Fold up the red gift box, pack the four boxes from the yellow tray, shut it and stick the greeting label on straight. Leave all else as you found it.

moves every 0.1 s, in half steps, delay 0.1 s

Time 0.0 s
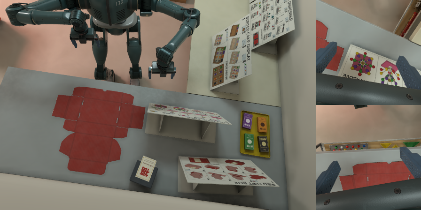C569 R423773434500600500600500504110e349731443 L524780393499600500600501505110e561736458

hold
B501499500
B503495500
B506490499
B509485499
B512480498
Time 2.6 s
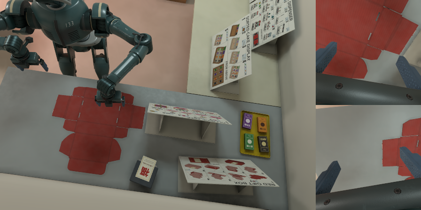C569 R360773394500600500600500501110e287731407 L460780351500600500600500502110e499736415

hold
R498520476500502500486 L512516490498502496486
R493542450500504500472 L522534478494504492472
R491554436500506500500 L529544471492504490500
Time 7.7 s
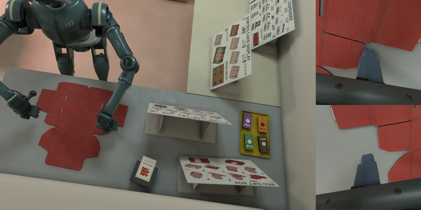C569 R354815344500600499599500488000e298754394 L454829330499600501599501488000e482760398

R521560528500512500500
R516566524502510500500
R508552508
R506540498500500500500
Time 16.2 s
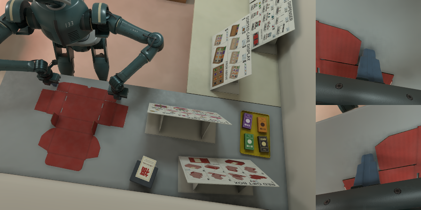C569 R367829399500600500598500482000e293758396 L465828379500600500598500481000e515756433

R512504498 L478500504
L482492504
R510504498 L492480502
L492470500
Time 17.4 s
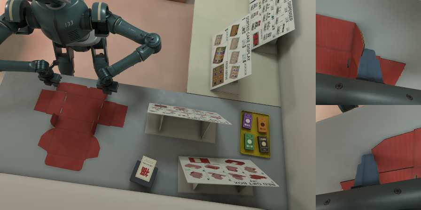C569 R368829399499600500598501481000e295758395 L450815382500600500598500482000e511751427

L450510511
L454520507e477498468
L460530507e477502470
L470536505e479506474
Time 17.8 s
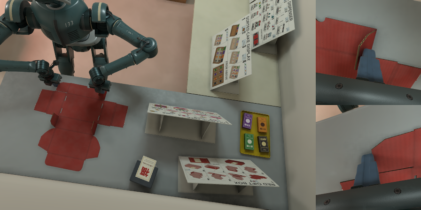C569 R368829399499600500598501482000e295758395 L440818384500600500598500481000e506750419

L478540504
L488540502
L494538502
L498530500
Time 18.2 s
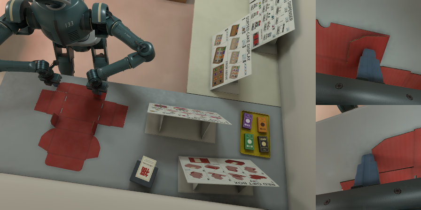C569 R368829399500600500598500482000e295758395 L436826385500600500598500481000e503752415

L500522500
R508504498 L500518500
R510502498
R510492498
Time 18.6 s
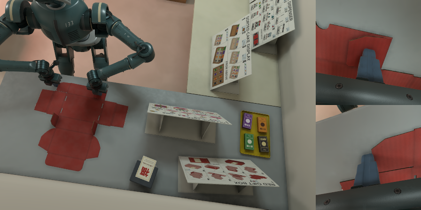C569 R368829399499600500598501482000e295758395 L436827385500600499598500481000e502754414

R512482498500500498500
R514470496e504478498
R518462496
R526456493
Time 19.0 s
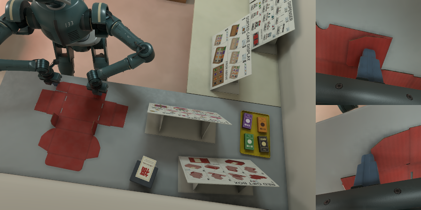C569 R369825399499600500598501481000e296756395 L436827385500600500598500481000e502754414

R534456491
R548460489
R558472487
R564486485
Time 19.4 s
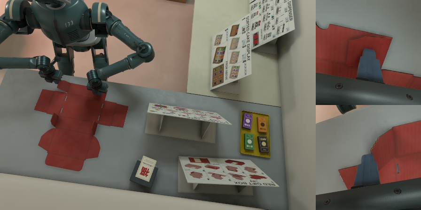C569 R375816398499600500598501481000e300751393 L436827385500600499598500481000e502754414

R562498485
R556504487
R552512487
R546522489
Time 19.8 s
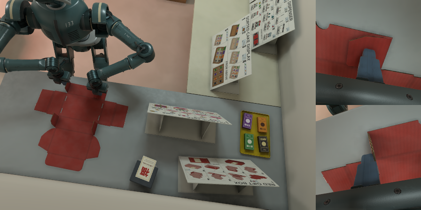C569 R387816395500600500598500482000e312751389 L436827385500600500598500481000e502754414

R540530489
R530536491
R524540494
R514540496
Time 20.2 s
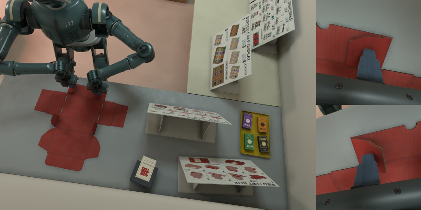C569 R395822394500600500598500481000e320754387 L436827385500600500598500481000e502754414

R508538496e510514498
R504524498
R500508498 L500514500
R498490500 L502494498
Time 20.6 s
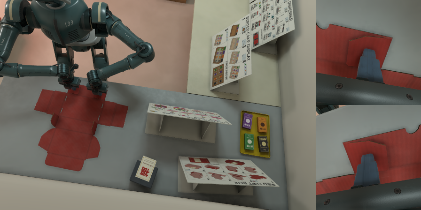C569 R397827393500600500598500481000e323757387 L436827385500600500598500481000e502753414

R492472500 L508472498
R476454504 L524450494
R462444509 L538440493
R458436509 L544434491
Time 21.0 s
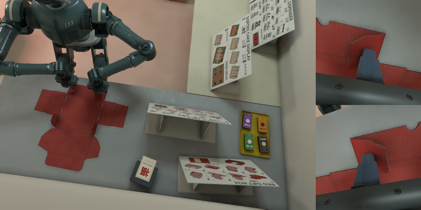C569 R393821394500600500598500482000e320754387 L439821384500600500598500481000e504751416

R462436509498500502510 L538434489500500500514
R478456510486500502509 L520452478
R496480512474500505512 L499476464500500498526
R504494516466500509500 L489488456
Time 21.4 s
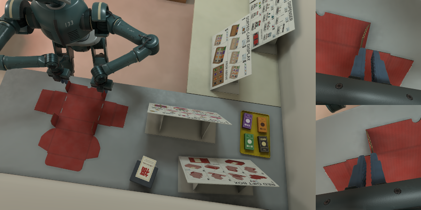C569 R387810396500600496598499481010e313747389 L445810382499600500598500482012e508748422

R506496516464500509513 L489492454500500500522
R506494518462500507500e556460503 L489492454
R504494516462500507506 L489496454500500500520e475494474
R504494514468500507500 L489500456e473492475
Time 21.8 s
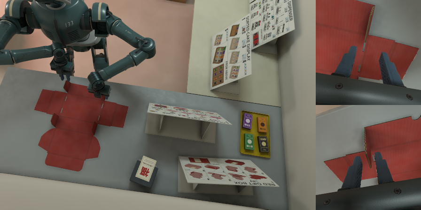C569 R388809399494594467598500481029e322740389 L442807372500600500598500481048e503747416

R504494512476500506500 L491504456500500500521
R502498508486500504500 L491508458
R500500502 L491508458498500500521
L491510458
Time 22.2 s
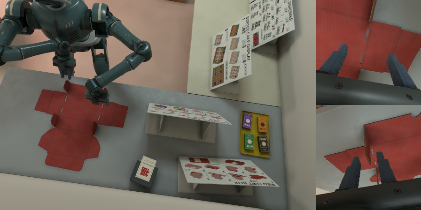C569 R389808401491588453598500482031e332735390 L441808363500600501598500481078e498746411

L491512458500500500518
L493520462
L493534468500500500510
L496556478
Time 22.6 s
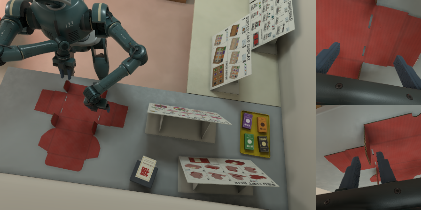C569 R389808401491588454598500482031e332735390 L439811355500600501598500481100e493748406

L498574490498500500503
L500574498
L500560500
L500540500
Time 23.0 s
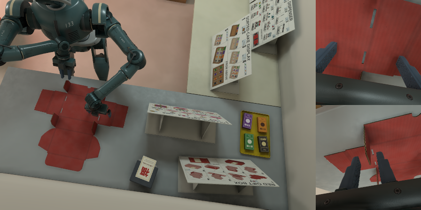C569 R389808401491588454598500482031e332735390 L439825352500600500598500481110e491754404

L500526500e496506496
L500516500e498502498
L500522500e494502496
Le498510498
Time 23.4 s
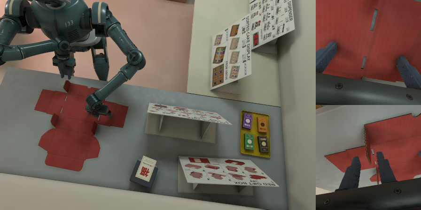C569 R389808402491588454598500482031e332735390 L439828352500600499598500481110e491755403

hold
hold
hold
hold
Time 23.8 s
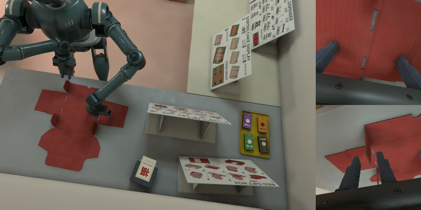C569 R389808402491588454598500482031e332735390 L439828352500600499598500481110e491756403

hold
R500500496
R500500494
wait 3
R498524484500500500497
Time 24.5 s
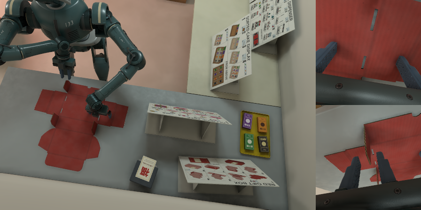C569 R389808401491588454598500482031e332735390 L439828352500600499598500481110e491756403

R495548472
R493560464502500500497
R495558464
R495550470500500500497
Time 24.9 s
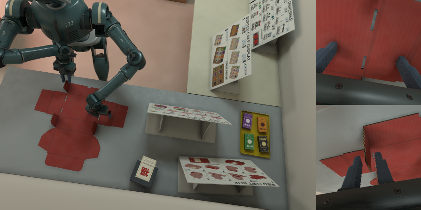C569 R388814398491588453598500481025e331739389 L439828352500600499598500481110e491756403

R496538480
R498520488500500500497
hold
R500500496500500500497
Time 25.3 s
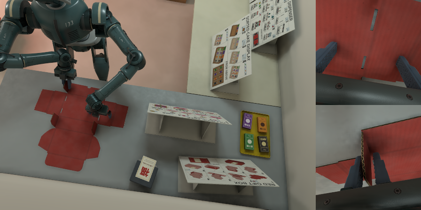C569 R387823393491588454598500481019e330744388 L439828352500600499598500481110e491756403

R500500498
R500500498500500500497
hold
R502502498502500500497
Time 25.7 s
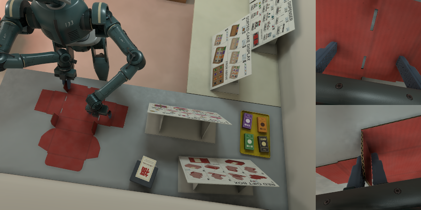C569 R387823393491588453598500481013e330744388 L439828352500600499598500481110e491756403

hold
R500502498500500500497
hold
R500502498500500500497
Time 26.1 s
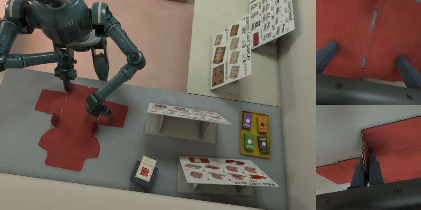C569 R387823393491588454598500481004e330744388 L439828352500600499598500481110e491756403

hold
hold
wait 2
R498498496512500498508
R498496492524500496500
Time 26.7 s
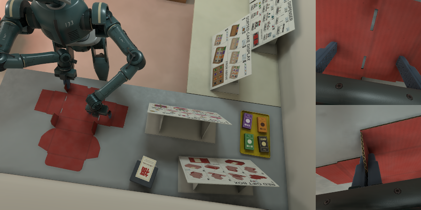C569 R387823393491588453598500481002e330744388 L439828352500600499598500481110e490756403

R498496492534500495500
R498496490538500493500
R496498490540500493500
R496498488538500493500
